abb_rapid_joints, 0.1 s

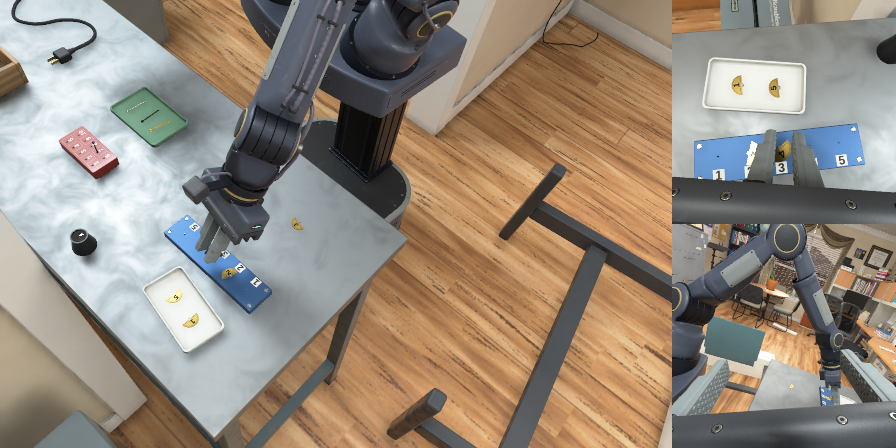R joints 20 22 15 100 55 90 36, 403 -88 322, -21 98 -7, 89 22 40, 110. L joints -14 42 -36 93 37 20 129, 605 292 57, 49 -4 -87, -10 -99 -1, 15. Torso joints 526. Camera 797 660 791, -43 -32 -85, -72 69 11
T_ROB_R: MoveAbsJ [19.9,22.3,14.9,100.0,55.3,90.2,36.1], vmax, fine, tool0;
T_ROB_R: g_MoveTo 110.0;
T_ROB_L: MoveAbsJ [-13.7,42.2,-35.9,93.4,37.4,20.5,129.0], vmax, fine, tool0;
T_ROB_L: g_MoveTo 15.1;
Set_torso [526.5];

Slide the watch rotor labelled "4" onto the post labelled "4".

T_ROB_R: MoveAbsJ [19.9,22.3,14.9,100.0,55.3,90.1,36.1], vmax, fine, tool0;
T_ROB_L: MoveAbsJ [-18.9,43.1,-37.5,97.9,39.1,15.9,133.3], vmax, fine, tool0;
T_ROB_L: g_MoveTo 11.0;
